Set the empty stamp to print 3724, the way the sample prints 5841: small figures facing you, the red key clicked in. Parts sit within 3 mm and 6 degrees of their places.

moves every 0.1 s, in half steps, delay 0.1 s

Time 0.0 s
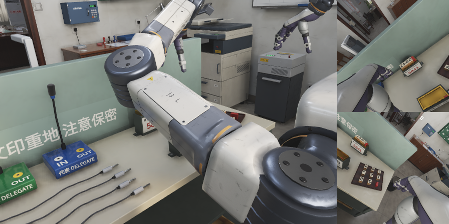C523 R608546490500600500435500576096t515488623i521606624m504606625r487607622l472604602e685521422 L498550466500600500565500424096t515512623i521394624m504394625r487393622l472396602e479534378

hold
Rm500498500
Ri498500500m500481499r500489501l500498501
Ri496500500m500456485r500458494l502476507
Ri495500500m502445462r502437467l506446496
Rm502460457r503451448l507440468
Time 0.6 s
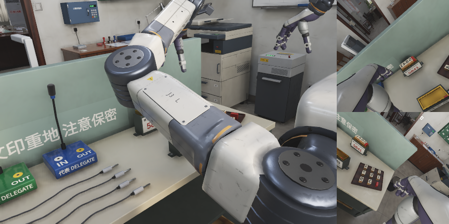C523 R608546490500600500435500576085t515488623i518605624m504571617r487576620l473588608e685521422 L498550466500600500565500424096t515512623i521394624m504394625r487393622l472396602e479534378

Ri498500500m502484470l505463455
Rm501496487l501490465
Rm500499494l500500486
Rt500501500i500499500m500500496r500500495l500501494
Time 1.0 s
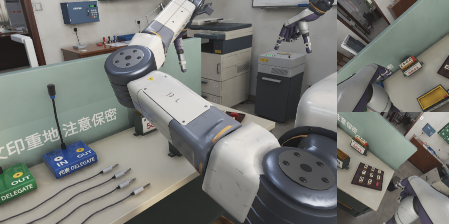C523 R608546490500600500435500576072t515488623i515605624m506544578r490540571l478538564e685521422 L498550466500600500565500424096t515512623i521394624m504394625r487393622l472396602e479534378

R498508499t500512501i500489501m500500497 L493500495
R496518500500498500500t500515501i500487501 L484500486
R489538502500496500500t500515501i500485501 L464500470
R479562505500494500500t500513500i500486500 L443500451
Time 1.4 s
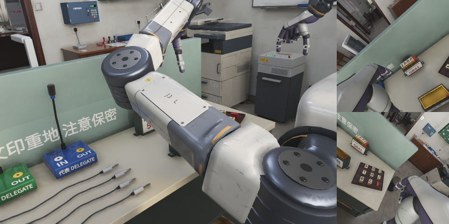C523 R607548490500600500435500576053t515501624i515593625m506543574r490540566l479539560e685522422 L496550464500600500565500424096t515512623i521394624m504394625r487393622l472396602e478534377

R469584508500494500500t500513500i500487500 L423500438
R458596510500492500500t500502500i500498500 L415500428
R450602514500490500500t500513499i500489499m500500498r500500498l500500499 L412500425e434516425
R443600517500490500500t500503500i500495500m500501500r500501500l501500500 L412502425e440512420
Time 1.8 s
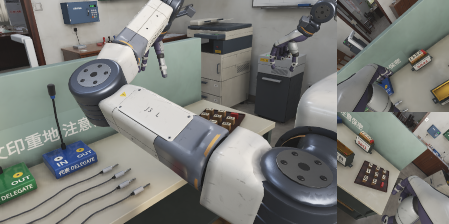C523 R600565492500600500431500572036t515511624i515581625m506543574r490540566l479539560e685527427 L481550452500600500565500424096t515512623i521394624m504394625r487393622l472396602e466537366

R443586517500492500500t500503500m500500501e475542557 L423500436
R450562516500494500500t500506499i500493499m500500501r499500500e476558555 L444500454
R458544515502494501500t501520496i502480496m500500497r500500497l500500498e478568549 L459500466
R465540515502494501500t500506499i500495499m500500499r500500499l500500499e480546537 L464500470
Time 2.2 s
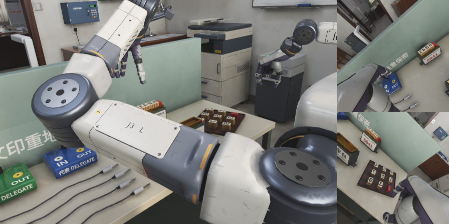C523 R589581495500600500427500568022t515520624i516571625m506544574r490540566l479539560e680536438 L467550440500600500565500424096t515512623i521394624m504394625r487393622l472396602e456540353

R462538516500496500500t500493501i499509501m500500501r500500501l500500501e471480526 L469500474
R449540517500494500500t499488502e453422523 L476500478
R440540518500494500500i499508501l500500501e437406528 L481500482
R432544524500492500500e420422537 L485500488
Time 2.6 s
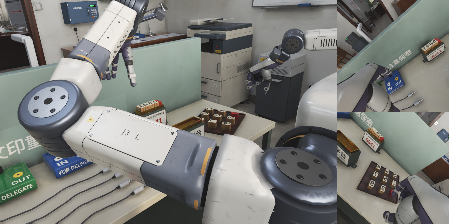C523 R581589499500600500424500565025t515519624i515575625m506544574r490540566l479539560e674535444 L462550435500600500565500424096t515512623i521394624m504394625r487393622l472396602e453541347

R419548530500492500500
R406550536500490500500
R398546539500490500500
R396542541501490503500
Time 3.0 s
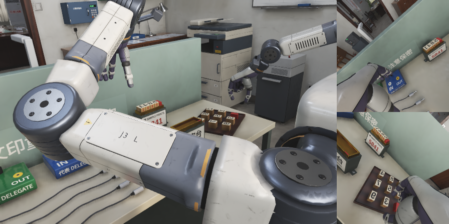C523 R564598505501600500420501561027t515518624i515576625m506544574r490540566l479539560e655522453 L460550434500600500565500424096t515512623i521394624m504394625r487393622l472396602e452541345

R396540539501490503500 L498500499
R399538537502490501500
R398540539502490501500
R408542536502492501500
